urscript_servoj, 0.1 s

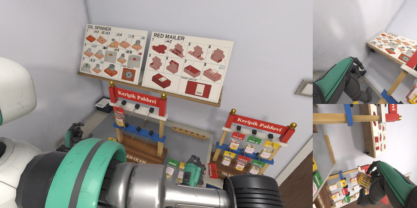R joints 4 96 -76 123 -56 -90 108, 296 -505 183, 52 -72 -45, 77 17 62, 31, tips 16 16 108, 16 78 109, 6 45 63, -10 43 56, -22 42 51. L joints -23 16 -32 122 -88 -38 157, 408 69 237, 83 -53 -17, -56 -78 -28, 40, tips 15 -10 116, 15 -85 116, 6 -44 74, -10 -40 66, -21 -39 59. Torso joints 420. Base. Camera -141 -336 841, 80 8 -59, 12 -99 3
servoj([0.0765, 1.6800, -1.3324, 2.1469, -0.9786, -1.5663, 1.8905]) # right
rq_move(174) # right
set_thumb([0.016, 0.016, 0.108]) # right
set_index([0.016, 0.078, 0.109]) # right
set_middle([0.006, 0.045, 0.063]) # right
set_ring([-0.010, 0.043, 0.056]) # right
set_little([-0.022, 0.042, 0.051]) # right
servoj([-0.4081, 0.2789, -0.5550, 2.1303, -1.5434, -0.6587, 2.7471]) # left
rq_move(150) # left
set_thumb([0.015, -0.010, 0.116]) # left
set_index([0.015, -0.085, 0.116]) # left
set_middle([0.006, -0.044, 0.074]) # left
set_ring([-0.010, -0.040, 0.066]) # left
set_little([-0.021, -0.039, 0.059]) # left
set_torso([0.420])
set_base([0.000, 0.000, 0.0000])

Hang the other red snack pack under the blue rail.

servoj([0.0460, 1.6449, -1.3420, 2.1752, -1.1144, -1.5650, 1.7460]) # right
rq_move(215) # right
set_thumb([0.016, 0.022, 0.107]) # right
set_index([0.017, 0.071, 0.107]) # right
set_middle([0.006, 0.045, 0.062]) # right
set_ring([-0.011, 0.043, 0.056]) # right
set_little([-0.021, 0.041, 0.052]) # right
rq_move(149) # left
set_index([0.014, -0.084, 0.117]) # left
set_little([-0.022, -0.039, 0.059]) # left
set_base([0.000, 0.000, 0.0001])
